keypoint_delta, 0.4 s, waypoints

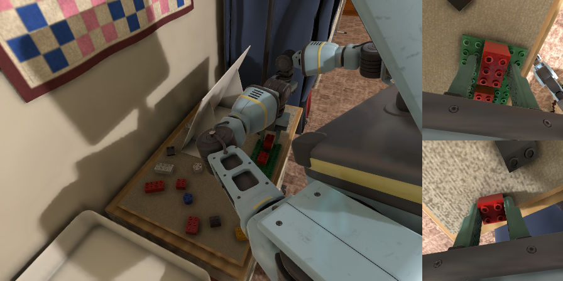R 276 638 896, -1 100 -1, -75 0 67, 30. L 181 613 636, 0 100 0, 91 0 -42, 42. Base. Camera 668, -5 69 72, 100 7 0

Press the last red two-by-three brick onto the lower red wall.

R500501500478500521523500481 L485473477501501500501501499 B500500500
